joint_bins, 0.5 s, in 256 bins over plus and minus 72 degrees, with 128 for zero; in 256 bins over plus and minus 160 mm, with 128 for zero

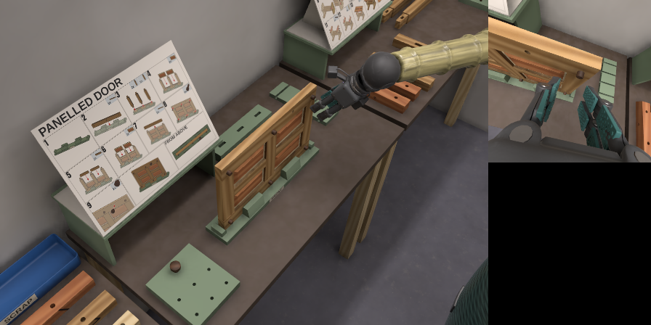R joints 115 67 78 125 -107 -77 63, 705 -309 249, 57 -4 -82, -4 -100 2, 44. Torso joints 561. Camera 285 661 1187, 38 -54 -75, -81 -58 0

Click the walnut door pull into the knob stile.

128 100 123 133 125 113 101 100 129
